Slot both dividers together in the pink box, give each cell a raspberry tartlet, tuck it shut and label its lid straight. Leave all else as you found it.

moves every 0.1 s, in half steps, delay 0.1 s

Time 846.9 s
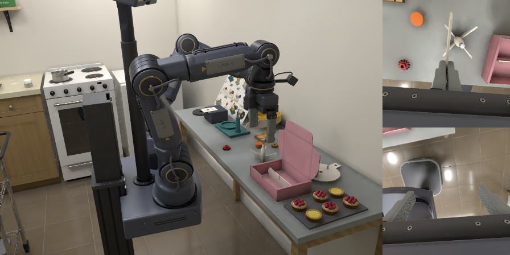C522 R544601484500600500525500403110e468551470 L563651619509600503534500406001e489556619

L477504394
L484508392
L496512389
L506514391
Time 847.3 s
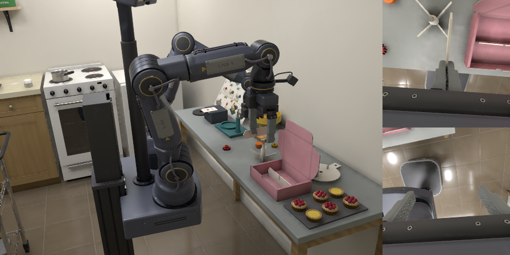C522 R544601484500600500525500403110e468551470 L559651597508600503534500406001e488553611

L518516392
L529518398
L540518403
L544518409
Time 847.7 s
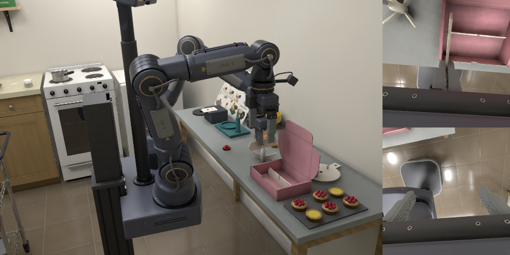C522 R544601484500600500525500403110e468551470 L562655574508600503534500406001e496556599

L540516427
L531514451
L516506478
L504500495
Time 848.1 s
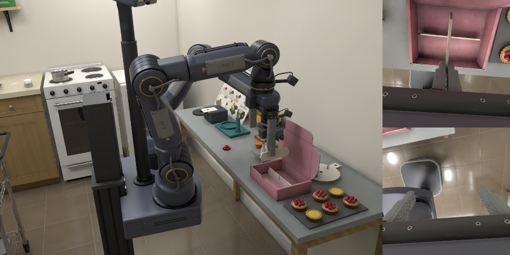C522 R544601484500600500525500403110e468551470 L571659559508600503534500406001e505563589

hold
hold
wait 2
L499498504
hold
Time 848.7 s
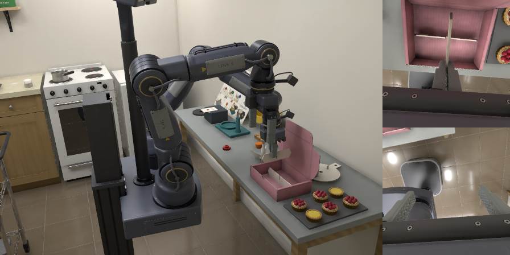C522 R544601484500600500525500403110e468551470 L572659558508600503534500406001e505563588

hold
L497500503
hold
hold
L505518504
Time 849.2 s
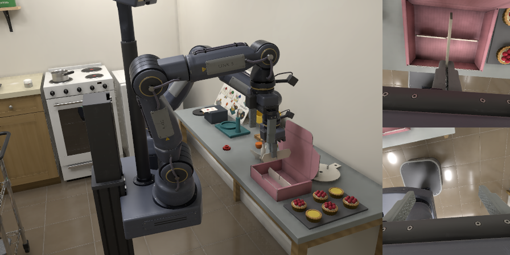C522 R544601484500600500525500403110e468551470 L572659558508600503534500406001e505563589

L513542506
L520570509
L520586509
L513590506
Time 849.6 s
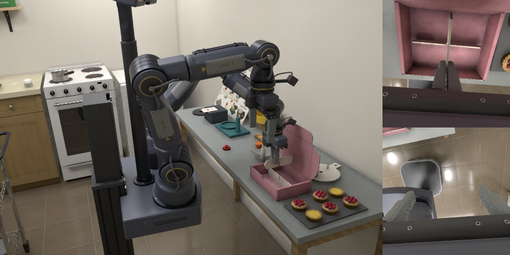C522 R544601484500600500525500403110e468551470 L575669559508600503534500406001e510567587

L503576503
L497554501
L496538501
L495532503
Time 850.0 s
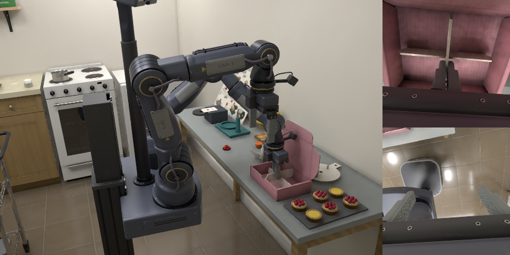C522 R544601484500600500525500403110e468551470 L576684560509600503534500406001e517575585

L497526503
L497516501
L497506501502500501522
hold
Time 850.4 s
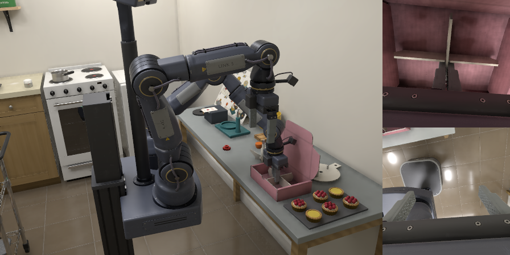C522 R544601484500600500525500403110e468551470 L576688560508600503534500406001e519577584

hold
hold
hold
L497498501
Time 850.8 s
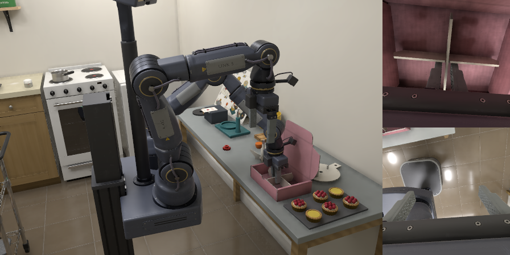C522 R544601484500600500525500403110e468551470 L576688560508600503534500406021e519578583

hold
hold
R508518509501504498463 L496476501498500499506
R521542519501508496500 L494450500
R534568530502512494500 L491420503500504500500
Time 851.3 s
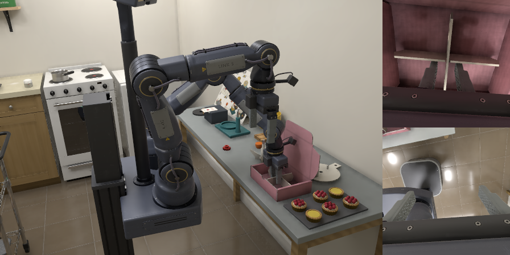C522 R545602484500600500524500403110e468551470 L576687560508600503534500406029e518577584

R543582537501516492500 L486406510501510498500
R548592541501520490500 L479400531501520496500
R548592541501520490500 L470412553501526496500
R550594541501518490500 L467418571501530496500
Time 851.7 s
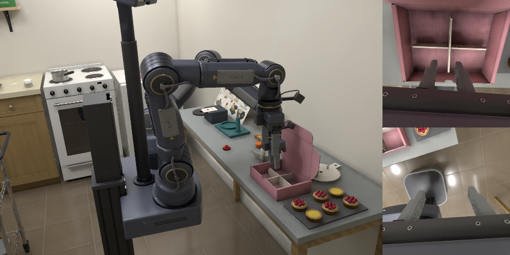C522 R554619491505600501513500401073e476550471 L574669562510599502527500404029e509567589

R550592539499518489500 L465428577501532496500
R550594539500518487500 L462436584501532496500
R550594541502518488500 L462444586501532496500
R550594541501520490500 L460452590499532496500
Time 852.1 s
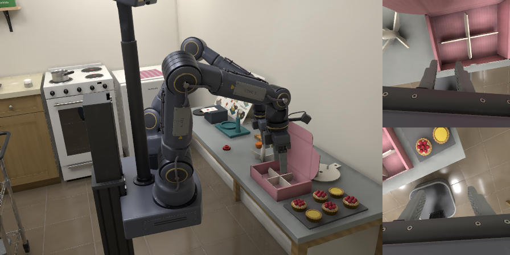C522 R565639499512599499500499400073e491550473 L567654578514599500505500400029e496557604

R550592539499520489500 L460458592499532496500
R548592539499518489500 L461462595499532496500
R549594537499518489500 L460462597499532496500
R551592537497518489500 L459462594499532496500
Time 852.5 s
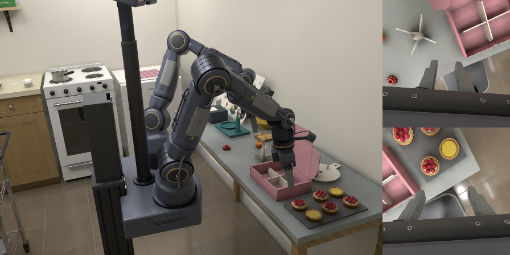C522 R575659507518598497486500401073e510554477 L559645597517598496481500402029e481552618

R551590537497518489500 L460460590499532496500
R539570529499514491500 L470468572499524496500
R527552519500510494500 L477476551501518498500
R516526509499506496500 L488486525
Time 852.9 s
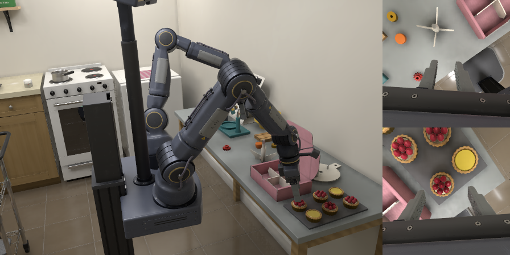C522 R585677515524597493474500403073e528562489 L552637615519598492461500408029e468551626

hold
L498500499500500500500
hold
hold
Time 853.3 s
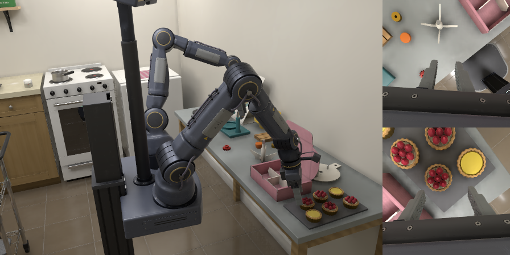C522 R587680516525597493472500404073e531564492 L550636618519598491457500410029e466551626

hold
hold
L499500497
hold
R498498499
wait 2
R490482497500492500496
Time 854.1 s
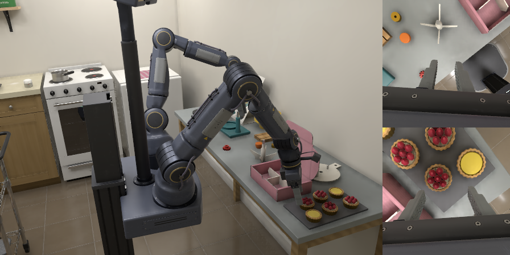C522 R587680516525596493472500404073e531563492 L550636618519598491457500410029e466551626

R481464494500482500500
R473442491500472500500
R472428489500464500500
R480418489500460500500
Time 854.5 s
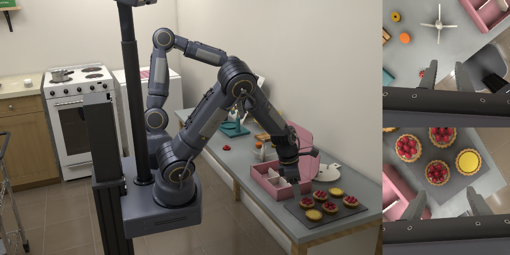C522 R584673515526596495483500401069e525560487 L550636618519598491457500410029e466551626

R491418489500460500500
R511420491499460502500
R530426493499460502500
R554442496500460500500
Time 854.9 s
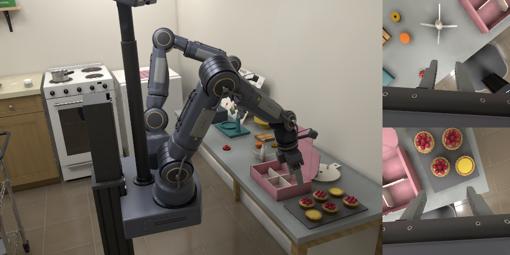C522 R583657513526597503512500401069e513555477 L550636618519598491457500410029e466551626

R568468499500460500500 L498498499
R577500504500458500500
R571528508500460500500
R551554512500460500500
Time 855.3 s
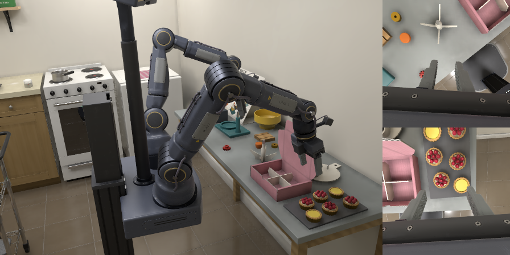C522 R596649512523597510540500408069e519559475 L550636618519598491457500410029e466551626

R527570513501460498500
R503578516501460498500e545544483
R485576514501460498500
R468578513500460500500
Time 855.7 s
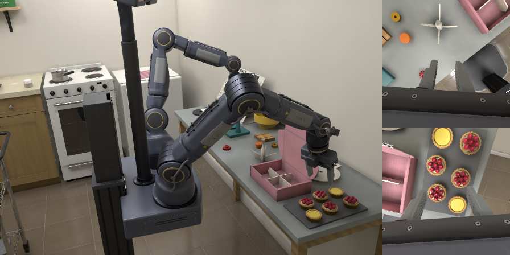C522 R603663515519597517564500423069e531568474 L550636618519598491457500410029e466551626

R460572512500460500500
R461558510499468497500
R468538507501478498500
R480518504500488500500
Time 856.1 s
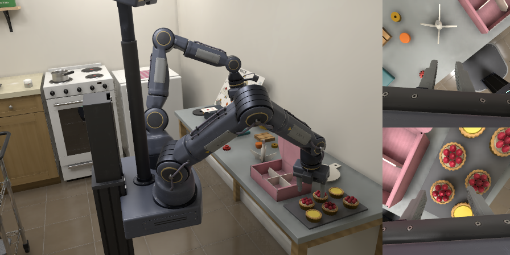C522 R597678518515597521583500444069e535574470 L550636618519598491457500410029e466551626

R491506501
hold
hold
R499508497
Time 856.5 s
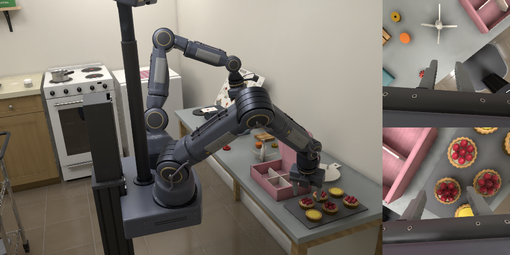C522 R594681518513597522586500448069e536575470 L550636618519598491457500410029e466551626

R499520496
R499530496
R498534499500500500491
R500530500
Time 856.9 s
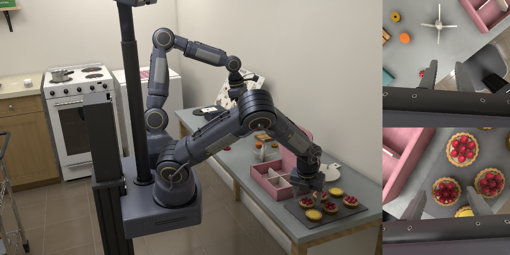C522 R594685518513597522585500448069e538577470 L550636618519598491457500410029e466551626

R498524499
R498512499
hold
hold
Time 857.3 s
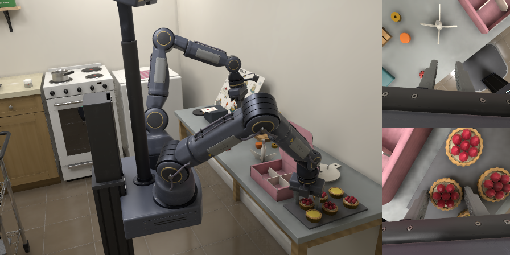C522 R595690518513597522585500448060e540580470 L550636618519598491457500410029e466551626

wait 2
R497498501500500500497
R497498501500500500496
hold
R498498499500500500497
hold
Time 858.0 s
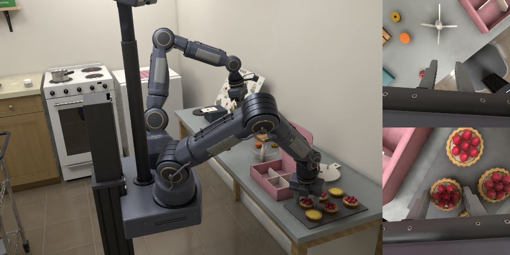C522 R594690518513597522585500448056e540580470 L550636618519598491457500410029e466551626

R500500500501500498497
hold
R498500499500500500500
R498486499500500500497
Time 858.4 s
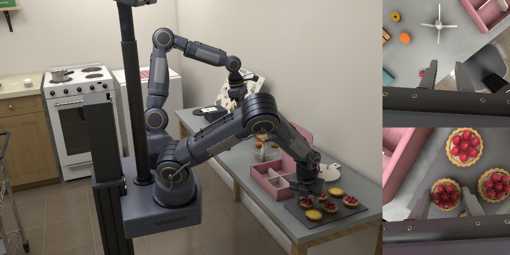C522 R595690518514597522585500448052e540580470 L550636618519598491457500410029e466551626

R498464499
R493436508500506500500
R487412521500514500500
R478408543500524500497
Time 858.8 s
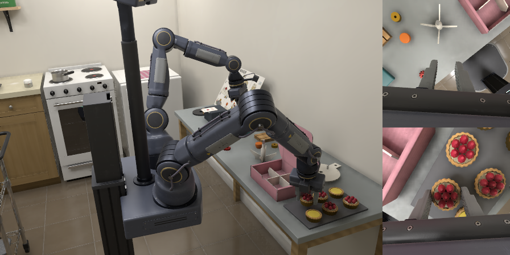C522 R594683518514597522585500447049e537576470 L550636618519598491457500410029e466551626

R466422565500530500496
R456442585500536500508
R450464591500538500500
R448480597500538500497e491476566
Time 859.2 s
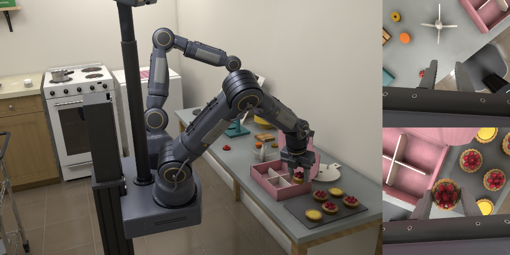C522 R588667530518597518572500430046e528564479 L550636618519598491457500410029e466551626

R447494600500536500500
R448504597500536500496
R447504599502536501508
R453502588502532501500
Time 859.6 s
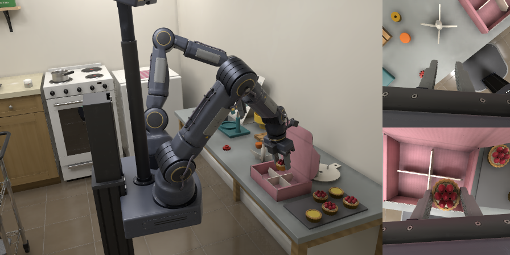C522 R578665551523597513551499414046e527560494 L550636618519598491457500410029e466551626

R463500570500526500508
R476500541500518500500
R489500515
hold
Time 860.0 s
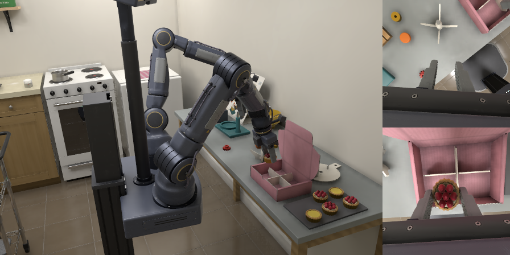C522 R570666566525597508534499406045e525559508 L550636618519598491457500410029e466551626

hold
hold
R498498499
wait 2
R518504510
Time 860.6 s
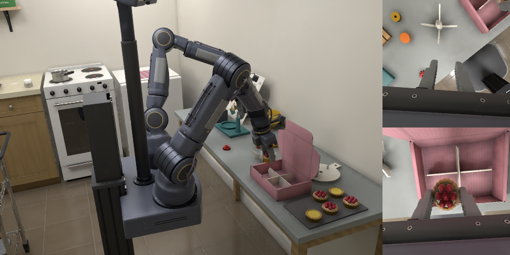C522 R570666566525597508533500406044e525559508 L550636618519598491457500410029e466551626

R539510523
R560522536
R569534541
R557558533
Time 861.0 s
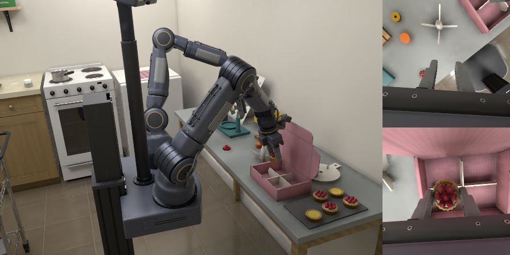C522 R579669572524597508533500406044e530563512 L550636618519598491457500410029e466551626

R534574519
R513580506
R504574501
R498556499
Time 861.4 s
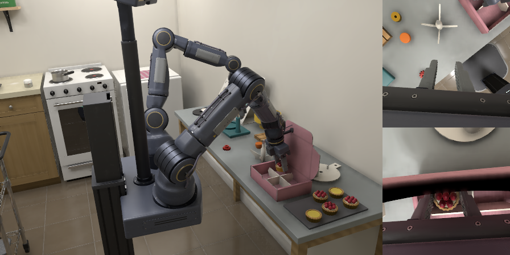C522 R586684575524597508533500406044e539574521 L550636618519598491457500410029e466551626

R497534497
R497516497
R499504497500500500513
hold
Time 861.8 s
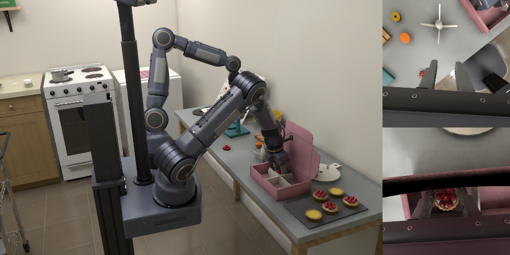C522 R586691575525597508533500406044e541578525 L550636618519598491457500410029e466550626

hold
hold
hold
hold
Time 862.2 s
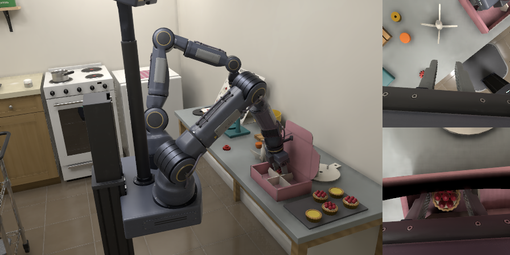C522 R586691575524597508533500406057e541578525 L550636618519598491457500410029e466551626

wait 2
R492474498e497488484
R485448495
R480418489500498500500
R480406479500496500500
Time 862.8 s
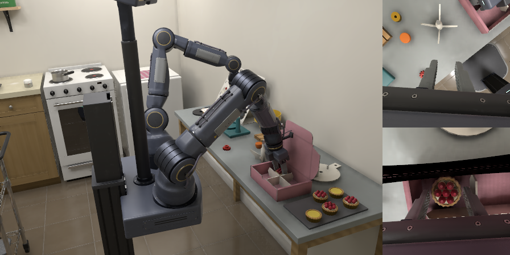C522 R584686575525597508533500406057e540575522 L550636618519598491457500410029e466550626

R495414450500492500500
R514436418500490500500
R529458398500488500500
R534470393500486500516
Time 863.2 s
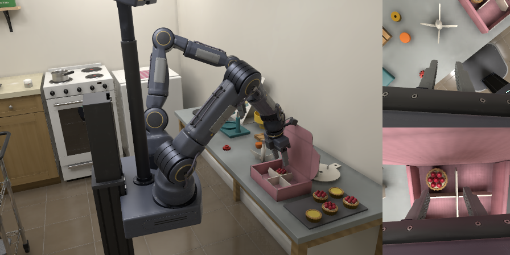C522 R583670566524597510538500408057e533566509 L550636618519598491457500410029e466550626

R537480392500486500500
R540490395500486500500
R545502395500486500500
R548514398500484500500
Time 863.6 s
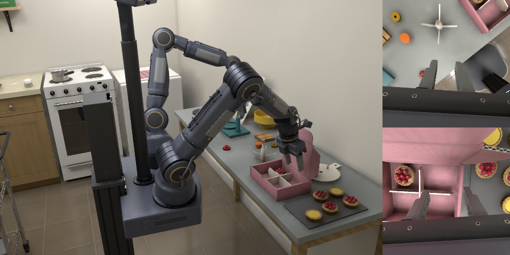C522 R591665544523597512547500412057e532564491 L550636618519598491457500410029e466550626

R552526403500482500500
R552536410500480500500
R557544413500476500500e535556444
R554548423500472500500e536564447
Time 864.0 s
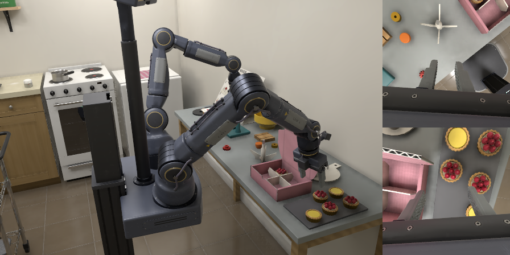C522 R602670523521597515558500418073e535570479 L550636618519598491457500410029e466550626

R545544439498478499500e532558460
R530536459498484499500e524542478
R514518483
R504506495
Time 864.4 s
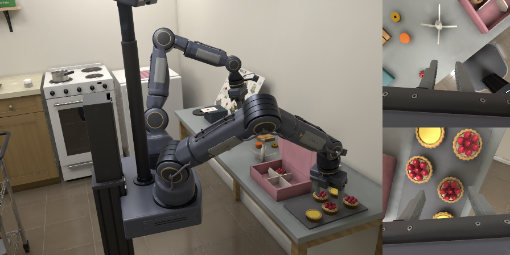C522 R612679510518597518570500429073e541581471 L550636618519598491457500410029e466551626

hold
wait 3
R497498501
hold
hold
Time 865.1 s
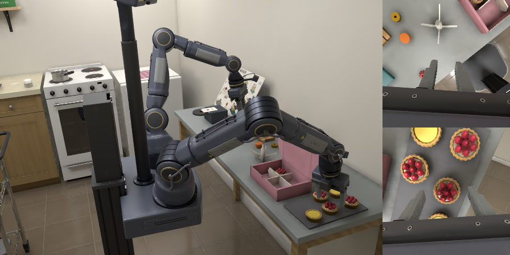C522 R613680510518597518571500429073e542582470 L550636618519598491457500410029e466551626

hold
R497508501
R498520499
R498532499
R500534500501500498487
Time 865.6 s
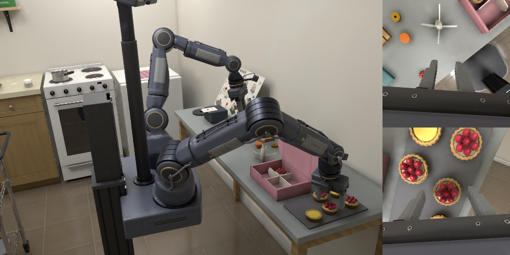C522 R613683510518597518571500429073e543583471 L550636618519598491457500410029e466551626

R499530502
R497524501
R498512499500500500500
hold
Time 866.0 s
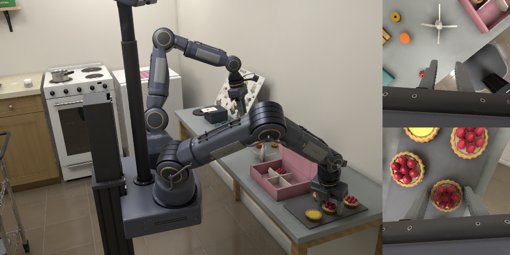C522 R613690510519597518571500429060e545586471 L550636618519598491457500410029e466551626

R498498499
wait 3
R497498501500500500497
hold
hold
R498498499500500500497
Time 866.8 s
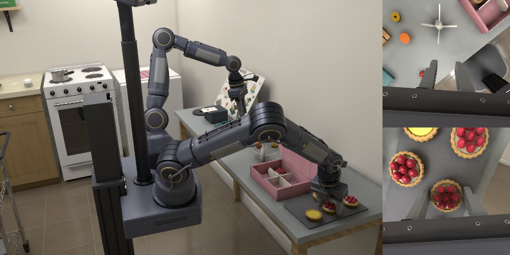C522 R613690510518597518571500429057e545587471 L550636618519598491457500410029e466551626

hold
R498498499500500500497
hold
hold
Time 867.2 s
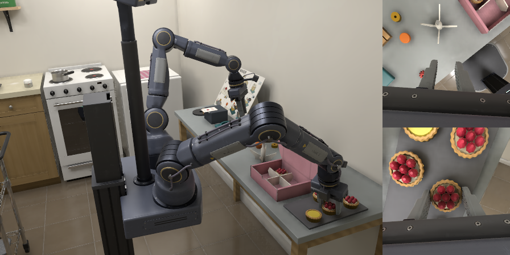C522 R613690510518597518571500429052e545587471 L550636618519598491457500410029e466551626

R498488499500500500497
R498468499
R494442504500502500500
R487418513500508500497
R472412529500514500500
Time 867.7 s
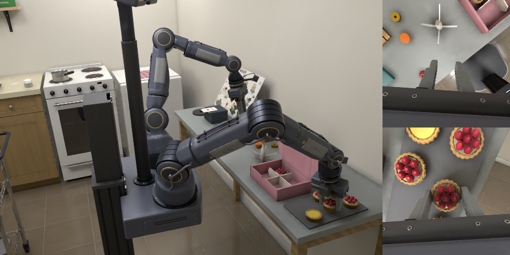C522 R612684510518597518570500429050e543583471 L550636618519598491457500410029e466551626

R452422543500520500500
R437442558500524500500
R431462564500526500497
R427478571500524500496
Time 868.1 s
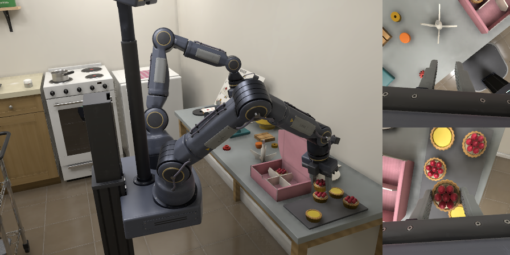C522 R604668518521597515560500420047e534570476 L550636618519598491457500410029e466551626

R425490570500524500508
R422496573500524500500e478472543
R422498572500524500508
R434498561500522500500
